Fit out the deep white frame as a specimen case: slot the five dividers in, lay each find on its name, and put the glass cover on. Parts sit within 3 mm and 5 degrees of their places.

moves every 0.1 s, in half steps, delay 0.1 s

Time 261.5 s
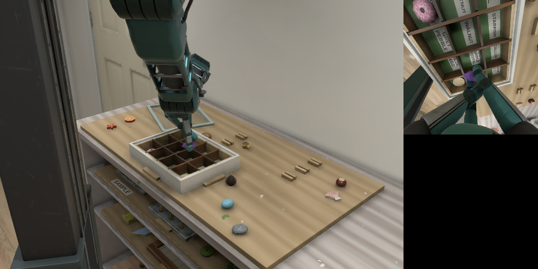C526 R485645533513599498598486489033t500533637i512507661m476514663e486580467

R500500500
hold
hold
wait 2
R498510508t500498501i497499499
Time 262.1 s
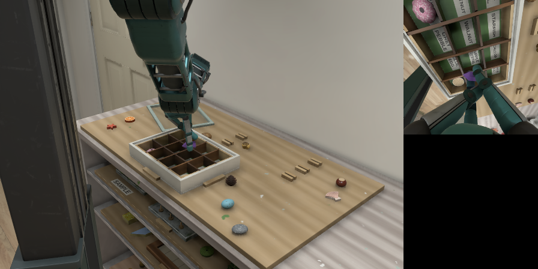C526 R485645533514599499598486489033t500533637i512507661m476514663e486580467

R496522515
R496542512
R499558506t500498501i502501501m506496499
R501554502i503502501m507495499
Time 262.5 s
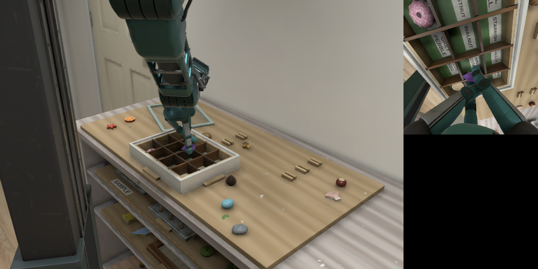C526 R485650535514599498598486489031t500532637i509505660m475515663e486577470

R500540500i503503501
R500526500
R500518500
hold
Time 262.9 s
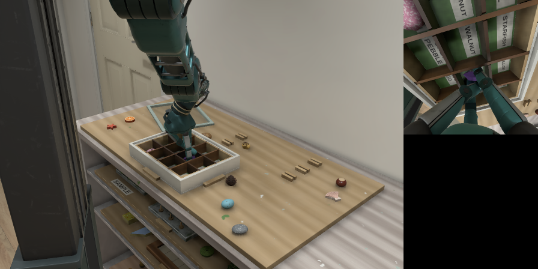C526 R485659535514599498598486489031t500530638i513507661m477513663e486571475

R500502500
hold
hold
hold
Rt500498501i504502501m493504501
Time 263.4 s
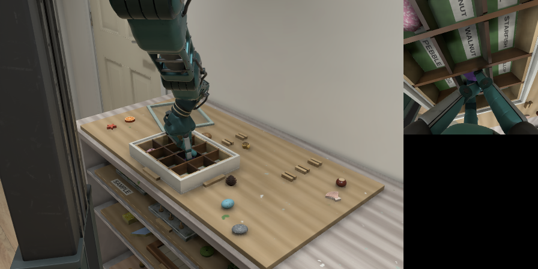C526 R485660535514599499598486489031t500530638i513507661m477513663e487570477

Ri507504501
Rm493504501
Rt500498500i507504501m493504500
Rt500498500m493504500
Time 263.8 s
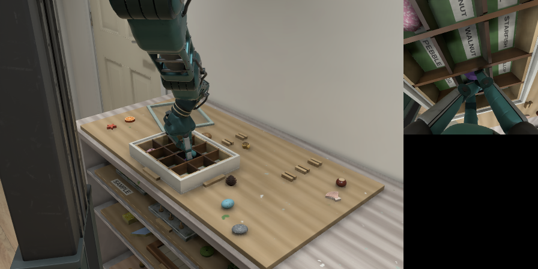C526 R485660535514599499598486489036t500528639i515508662m471517664e487570477

Rt500498500i506503501m493504500
Rt500498500i504502501m497502500
Rt500498500
Rt500498500i505503501
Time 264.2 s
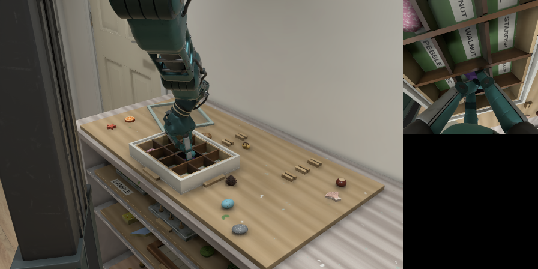C526 R485660536514599499598486489036t500526639i516509662m470517664e487570477

Rt500497500i506503501
Ri506503501m497502500
Rt500497500i506503501
Rm498501500
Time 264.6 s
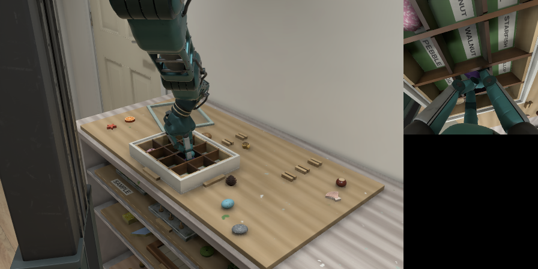C526 R485660535514599499598486489038t500523639i522513663m471517664e487570477

R500496500t500498500i504502501
R498490501t500498500i505503501
R498486501m498501500
R500482500t500499499i505503501
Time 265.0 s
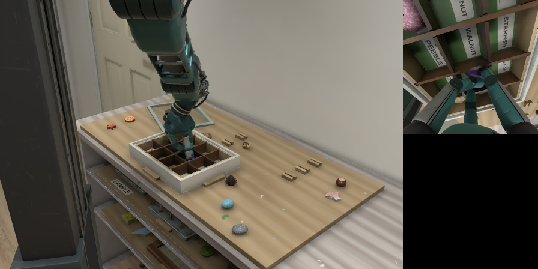C526 R484659535514599499598486489037t500520639i523513664m472516664e486571475

R500476500t500500498i505503501
R501474502m498501500
R503472501t500501497i505503501
R502472499t500499500
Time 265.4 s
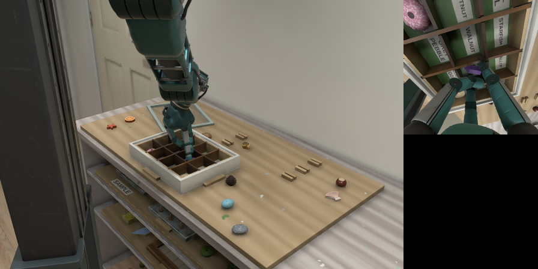C526 R484654536514599499598486489036t500520637i524514664m474515664e486575472

R502484499i505503500m498501500
R500494500t500499500i502501500
Rm498501500
Ri502501500m498501500
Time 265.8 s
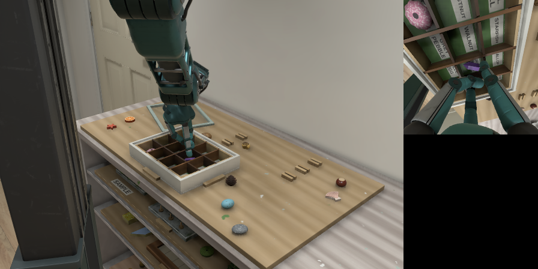C526 R485651535514599499598486489035t500520636i526515664m476514664e486576470

Rt500501499
Rt500501499m498501500
R500492500t500505493i507504500m493504501
R500480500t500505493
R500472500t500504493
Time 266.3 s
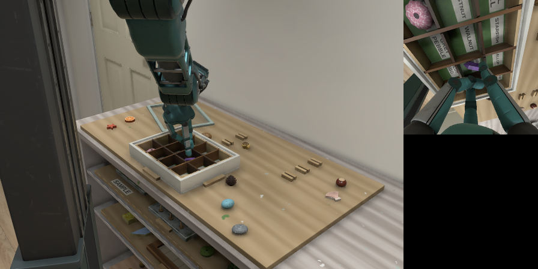C526 R485650535514599499598486489034t500521634i524514664m477513663e486577470

R499474498t500503493i507504501m493504500
R500482500t500502493i507504500m493504500
R500492500t500502493i507504500m493504500
Rt500502492i507504500m493504500
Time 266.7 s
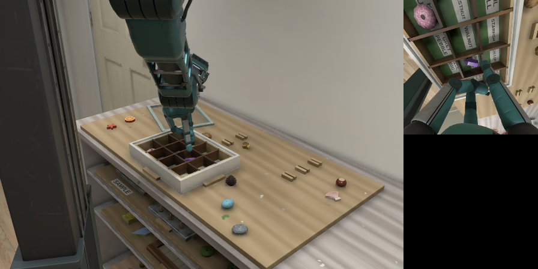C526 R484645535514599499598486489046t500527624i530517664m472516664e485578469

Rt500502491i509505499m493504500
Rt500502491i509505499m493504500
Rt500501491i509505499m493504500
Ri513507498m493504500
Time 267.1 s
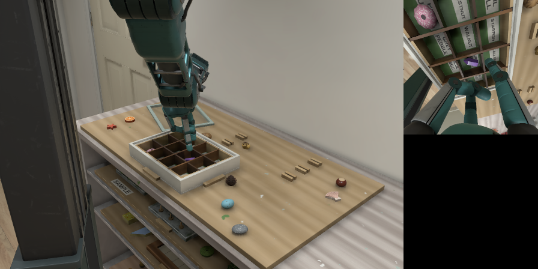C526 R484645535514599499598486489056t500529613i538522663m469518664e485578469

Ri513508498m493504500
Ri513508497m493504500
Ri507504497m493504500
Ri507504497m493504499
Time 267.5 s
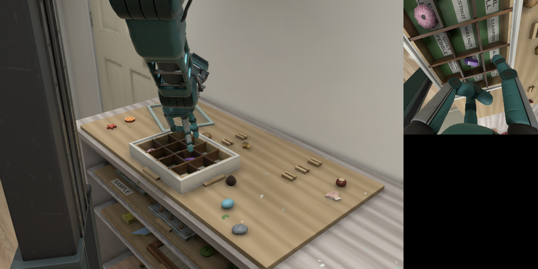C526 R484645535514599499598486489072t500530607i552530661m463521664e485578469

Ri507504497m493504499
Ri507504497m493504499
Ri506503497
Ri503502497m493504499
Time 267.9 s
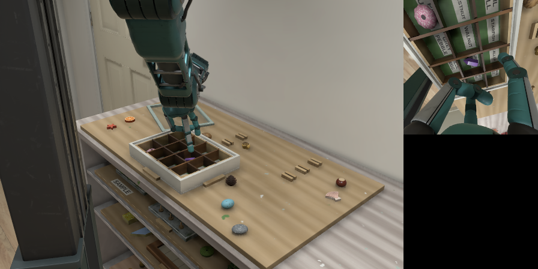C526 R484645535514599499598486489080t500530607i560535658m460523664e485578469

Ri500500498m493504499
Ri497498499m493504499
Ri495497500m493504499
Ri494497500m493504499
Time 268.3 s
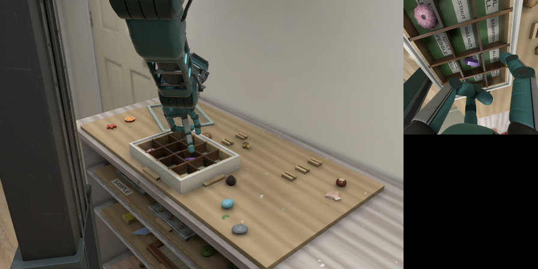C526 R484645535514599499598486489084t500530607i561535655m457525664e485578469

Ri494497500m493504499
Ri495497499m493504499
Rt500499497i495497499m493504498
R502500496503498501500i495497499m493504498
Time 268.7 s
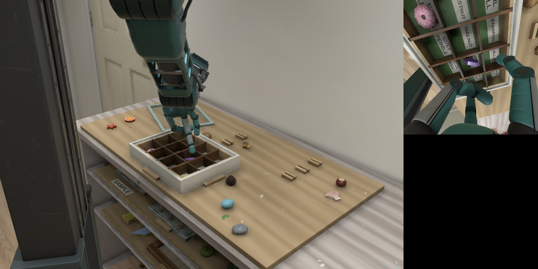C526 R484645535514599499598486489084t500530607i554531655m450529663e485578469

R504498492504492499500i495497499m493504498
R508496483509482499500i495497498
R512496475516474499500i495497498m493504498
R513496469518470498500t500500501m493504498
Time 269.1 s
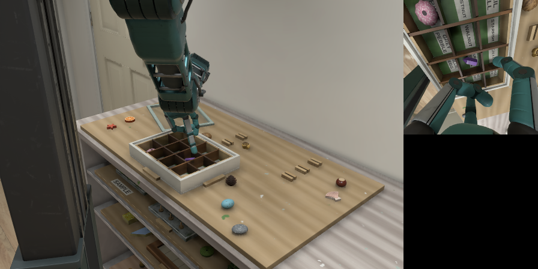C526 R485644534514599503599486496080t500529604i548528654m447530662e486581466

R513496469517468496500m493504498
R513496469517468493500t500501502m493504498
R513496469517468493500t500501502m493504498
R514496471516468492500m493504498
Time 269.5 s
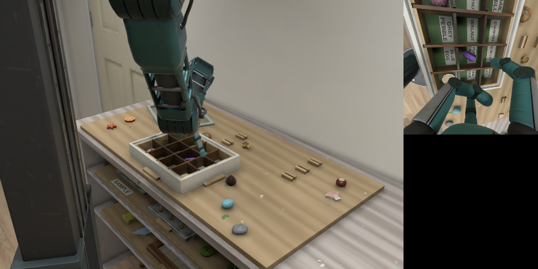C526 R488643528514597521597482517081t500529605i545526652m443533661e486589454

R514496471517470489500m493504497
R513496469515470487500m493504497
R513498469515470487500m493504497
R513498469513470487500
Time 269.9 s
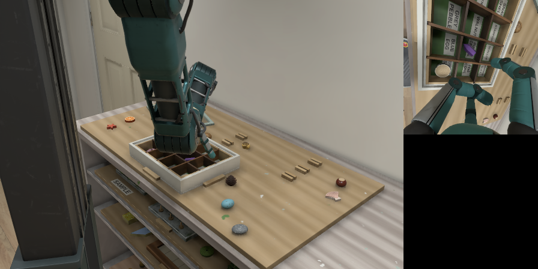C526 R491642521515592536589472536085t500530607i545526652m438536660e485594443

R516496470512470485500m493504497
R514496471513470484500m493504497
R514498471512470482500m493504497
R513498469509470482500t500499497m493504497
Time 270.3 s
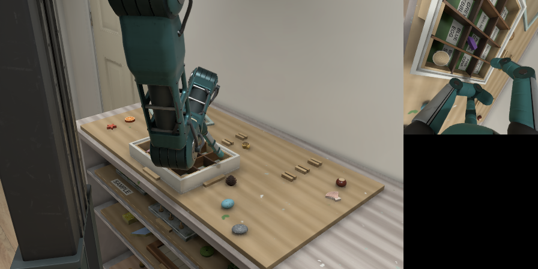C526 R494641515514586549574458552088t500530607i545526652m435538658e483598433

R513498469509470482500m493504497
R515498468508470480500m493504497
R516498470507472478500m494504496
R514498471507472478500m494504496
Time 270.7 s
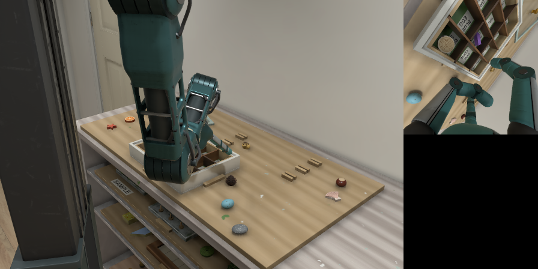C526 R497641509514580559554444563093t500529604i545526652m427542655e482600424

R514498471506472477500m497502498
R515498468503472476500t500500501m502499501
R515498468502472477500m504498502
R514498471500472476500t500499498m504498501
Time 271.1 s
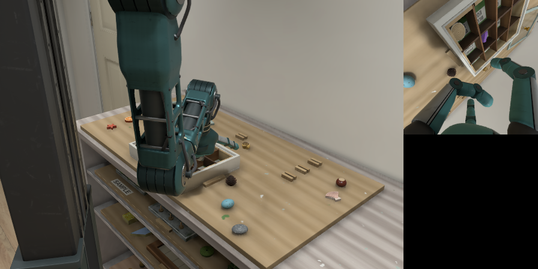C526 R501640502514575565528434570096t500529604i545526652m423544652e479600416

R514498471500472476500t500499497
R516498470498472475500t500499497m503499500
R515500468496474476500m505497501
R513500469494474477500m506497501
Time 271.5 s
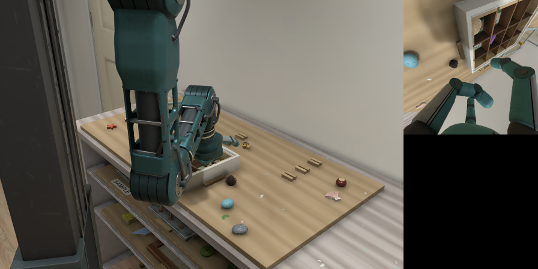C526 R504639495512573567500432573092t500528601i545526652m428542654e477601408

R514500471493474476500m506496501
R516500470492472477500t500500501m506496501
R516500470490472478500m506496501
R514500471488474479500t500501501m506496500
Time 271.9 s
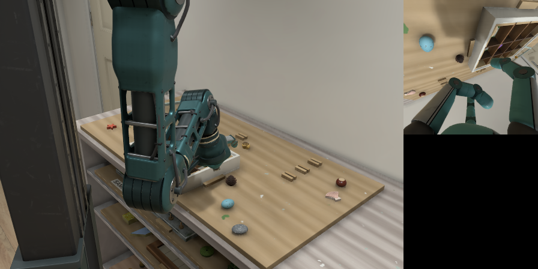C526 R507640489511574566473438574086t500528601i545526652m435537655e475600403

R514500471488474479500t500501501m506497500
R514500471487472480500t500501502m506497500
R514500471485472481500m506497499
R515500473483472482500t500501502m506497499
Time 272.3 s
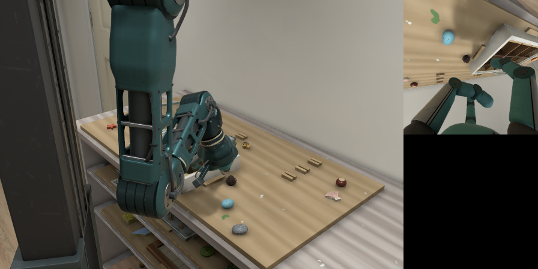C526 R510640482510579561449451571081t500529603i545526652m443533655e473600399

R515502473482472483500t500501502m505497499
R515502473483472485500t500500503m506497499
R514502471482472488500m506497499
R514502471481472489500t500500501m505497498
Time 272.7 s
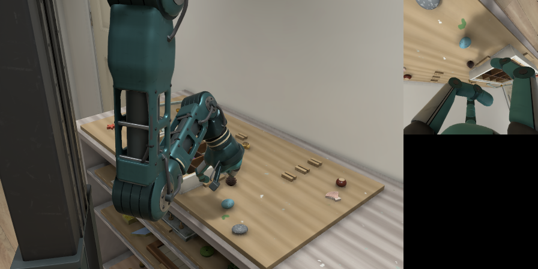C526 R514640476507585552429468562076t500530606i545526652m450529654e472599397

R515502473482470491500
R515502473481470493500
R514502474479470495500
R514502474479470495500
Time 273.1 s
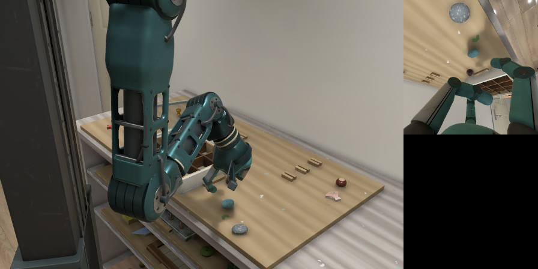C526 R517641469502591540415481548073t500530607i545526652m455526652e470599397

R515502473481468496500
R515502473481468501500
R514504474482470502500
R514506474481468503500
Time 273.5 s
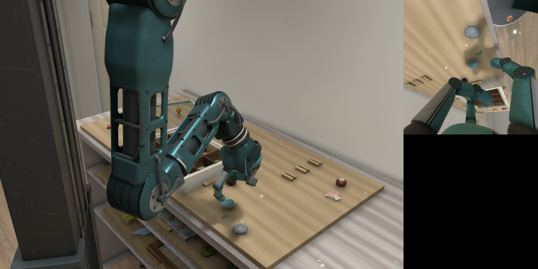C526 R520641463496596526405488529073t500530607i545526652m455526652e470599399

R515506475482468505500
R515508475483468507500
R515514475483470511500
R513526477485472513500
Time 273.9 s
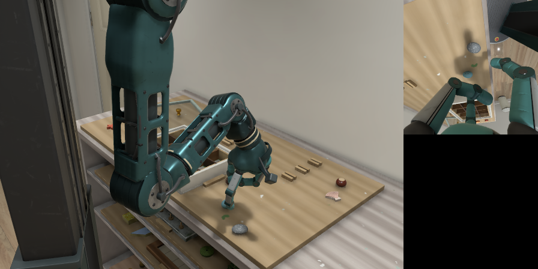C526 R523643456488599511401487507073t500530607i545526652m455526652e471600403

R511538481486476512500
R508540487491484508500
R503536493496492505500
R501524497
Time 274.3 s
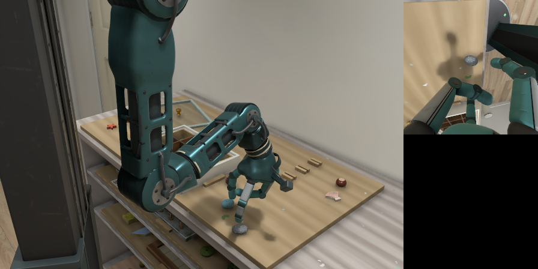C526 R525650452478598498403478491073t500530607i545526652m455526652e473600407

R500510500
hold
R500500500
hold
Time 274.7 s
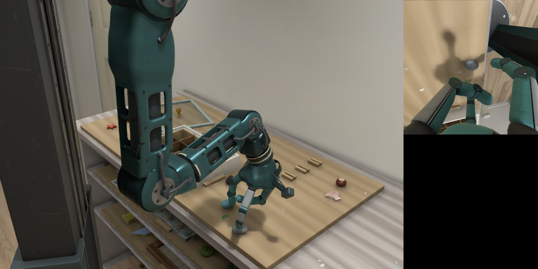C526 R525653452477597498403477490073t500530607i545526652m455526652e473600407

hold
R500512500
R500524500
R503532501
R503534501
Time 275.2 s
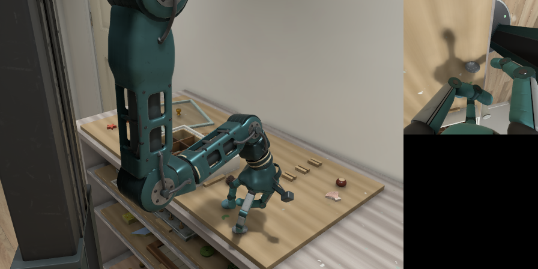C526 R525657452477597498403477490073t500530607i545526652m455526652e473600407

R501528502t500500499
R500520500
R500510500
Rt500500501
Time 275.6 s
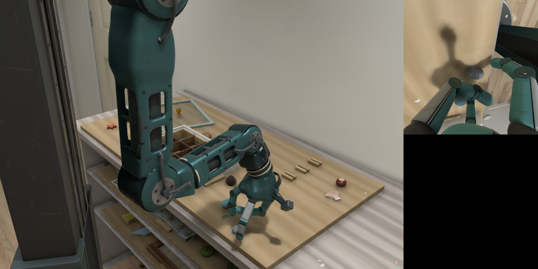C526 R525662452477597498403477490073t500530606i545526652m455526652e473600407

Rt500500501
hold
hold
Rt500506513i482490509m518489509
Rt500507524i471483509m530483509
